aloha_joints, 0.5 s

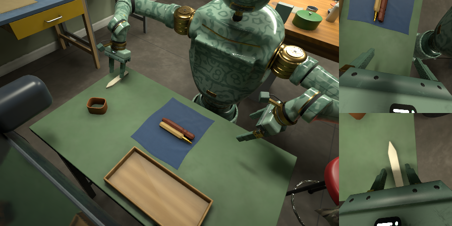R joints 95 88 -74 129 -126 98 7, 448 -381 884, 26 2 -97, 8 -100 0, 51. L joints 96 75 -63 125 -93 99 -68, 423 237 964, 1 -50 -86, -100 0 -1, 110. Torso joints 188. Base. Camera 936 235 1505, -55 -34 -76, -59 80 7
[1.677, 1.307, -1.094, 2.181, -1.630, 1.721, -1.187, 1.00, 1.654, 1.531, -1.299, 2.247, -2.205, 1.715, 0.120, 0.46, 0.188, 0.000, 0.000, 0.000]

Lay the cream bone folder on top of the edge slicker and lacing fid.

[1.677, 1.308, -1.094, 2.182, -1.630, 1.721, -1.187, 1.00, 1.588, 1.537, -1.339, 2.253, -2.229, 1.608, 0.178, 0.46, 0.188, 0.000, 0.000, 0.000]
